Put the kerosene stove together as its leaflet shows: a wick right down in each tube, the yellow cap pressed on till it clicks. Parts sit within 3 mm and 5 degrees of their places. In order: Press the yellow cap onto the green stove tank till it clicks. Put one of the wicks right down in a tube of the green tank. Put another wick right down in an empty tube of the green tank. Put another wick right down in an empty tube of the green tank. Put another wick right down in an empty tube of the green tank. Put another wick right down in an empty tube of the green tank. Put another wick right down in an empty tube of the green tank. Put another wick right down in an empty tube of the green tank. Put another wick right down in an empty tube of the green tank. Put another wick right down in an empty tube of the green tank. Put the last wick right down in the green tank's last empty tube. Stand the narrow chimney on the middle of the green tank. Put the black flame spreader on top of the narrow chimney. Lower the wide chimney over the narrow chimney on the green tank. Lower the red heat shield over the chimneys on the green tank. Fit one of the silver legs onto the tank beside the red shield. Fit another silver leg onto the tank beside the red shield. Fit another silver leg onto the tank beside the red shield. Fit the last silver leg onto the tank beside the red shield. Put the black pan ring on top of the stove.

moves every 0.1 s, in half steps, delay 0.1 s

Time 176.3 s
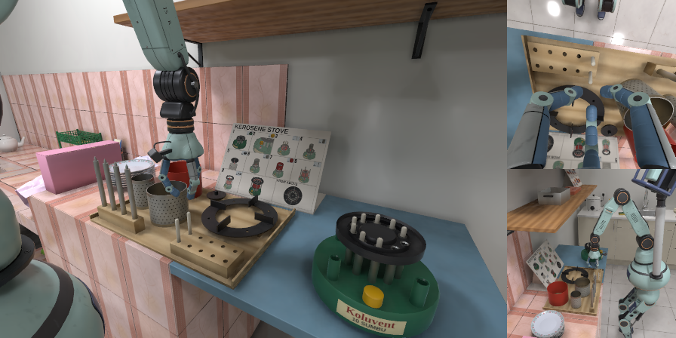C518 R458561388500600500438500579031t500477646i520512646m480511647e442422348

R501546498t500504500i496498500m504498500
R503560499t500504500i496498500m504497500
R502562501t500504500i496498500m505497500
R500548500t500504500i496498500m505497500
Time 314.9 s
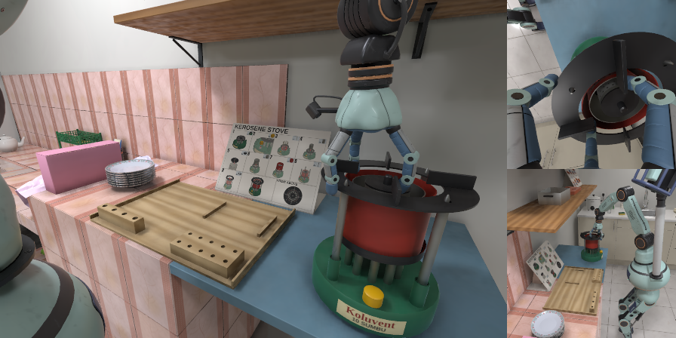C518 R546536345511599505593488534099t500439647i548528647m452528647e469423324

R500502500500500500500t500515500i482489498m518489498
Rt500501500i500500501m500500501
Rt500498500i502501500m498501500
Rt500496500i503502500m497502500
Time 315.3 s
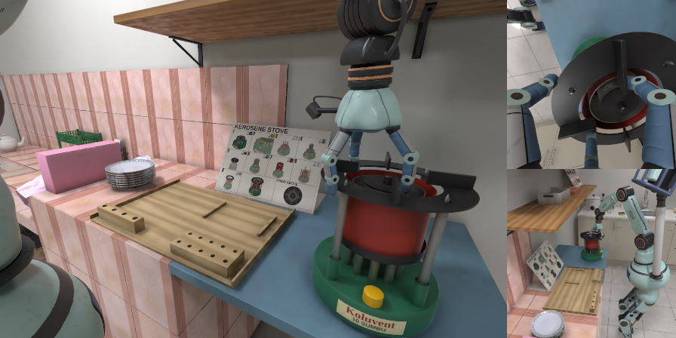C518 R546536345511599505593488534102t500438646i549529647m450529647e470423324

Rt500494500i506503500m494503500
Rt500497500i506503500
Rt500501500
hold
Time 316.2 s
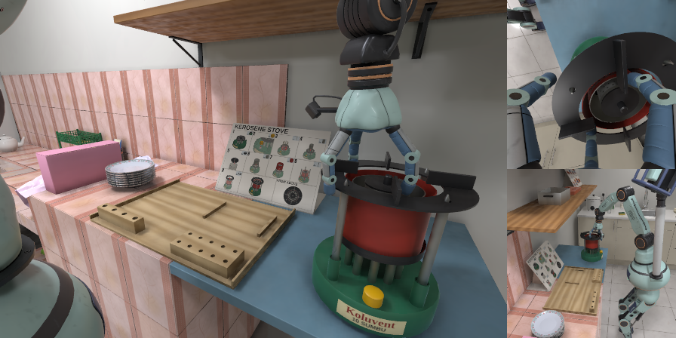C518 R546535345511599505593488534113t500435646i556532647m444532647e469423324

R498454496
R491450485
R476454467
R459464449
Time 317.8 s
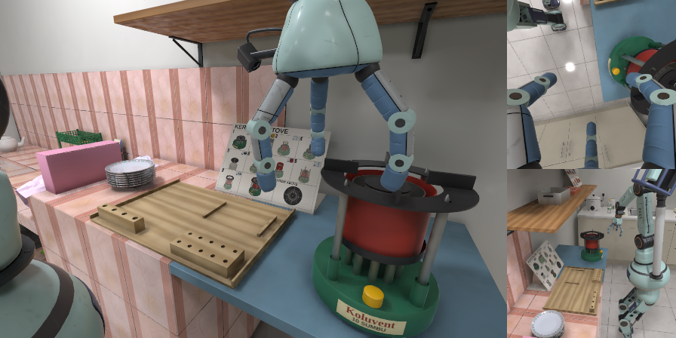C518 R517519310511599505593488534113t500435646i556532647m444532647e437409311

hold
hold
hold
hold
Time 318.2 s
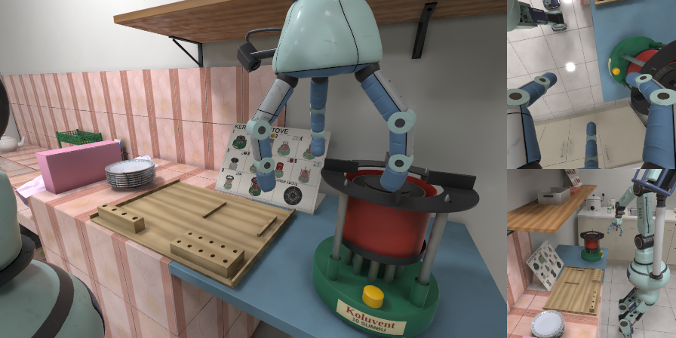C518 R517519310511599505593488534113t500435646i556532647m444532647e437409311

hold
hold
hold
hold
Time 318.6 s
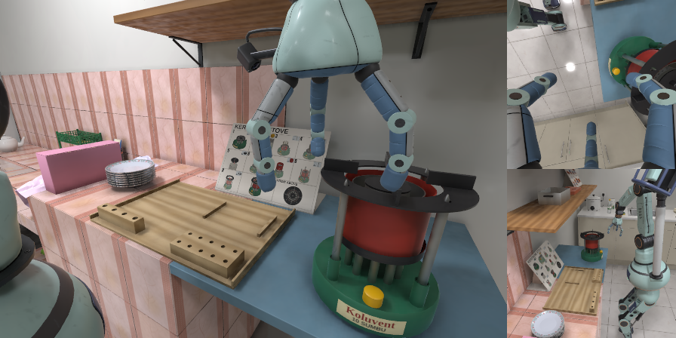C518 R517519310511599505593488534113t500435646i556532647m444532647e437409311

done
